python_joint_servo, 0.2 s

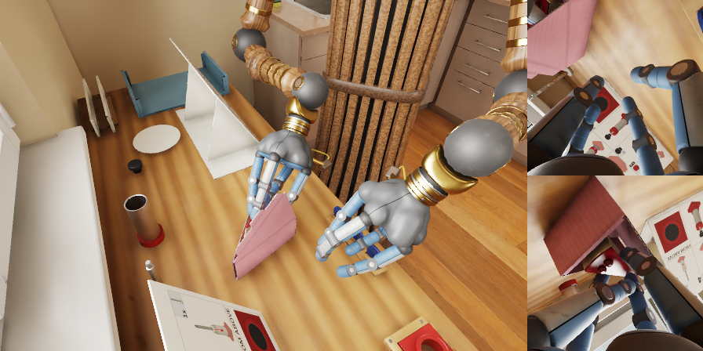R joints 73 22 -117 112 -21 -72 55, 653 -83 102, 76 -6 -65, 65 -3 76, 0, tips 0 27 161, 25 -2 188, -1 37 191, -26 -1 188. L joints 50 23 -65 99 44 -80 -15, 707 100 124, 30 -50 -81, -71 44 -54, 70, tips 0 42 179, 27 -9 189, 0 -47 179, -32 -2 189. Torso joints 549. Base. Camera 1064 135 646, -64 -34 -69, -44 90 -4
right.servo_j([1.278, 0.375, -2.042, 1.960, -0.365, -1.257, 0.962])
right.gripper.move(0.000)
right.move_thumb(0.000, 0.027, 0.161)
right.move_index(0.025, -0.002, 0.188)
right.move_middle(-0.001, 0.037, 0.191)
right.move_ring(-0.026, -0.001, 0.188)
left.servo_j([0.875, 0.402, -1.128, 1.734, 0.765, -1.388, -0.265])
left.gripper.move(0.070)
left.move_thumb(0.000, 0.042, 0.179)
left.move_index(0.027, -0.009, 0.189)
left.move_middle(0.000, -0.047, 0.179)
left.move_ring(-0.032, -0.002, 0.189)
torso.move(0.549)
base.move(0.000, 0.000, 0.000)

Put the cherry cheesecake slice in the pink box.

right.servo_j([1.268, 0.364, -2.035, 1.908, -0.360, -1.225, 0.974])
right.move_thumb(0.000, 0.030, 0.159)
right.move_index(0.014, -0.001, 0.184)
right.move_middle(-0.001, 0.032, 0.190)
right.move_ring(-0.013, 0.000, 0.184)
left.move_index(0.027, -0.010, 0.189)
left.move_ring(-0.032, -0.002, 0.190)
